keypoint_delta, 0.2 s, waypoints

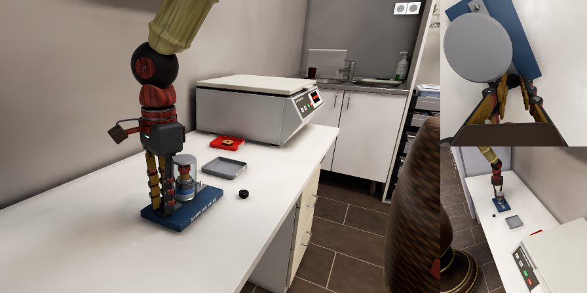R -110 312 515, 1 100 2, 61 1 -80, 23. Base. Camera 1112, 1 34 94, 100 -2 0

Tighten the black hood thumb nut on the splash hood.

R500501500518499524481501477 B500500500
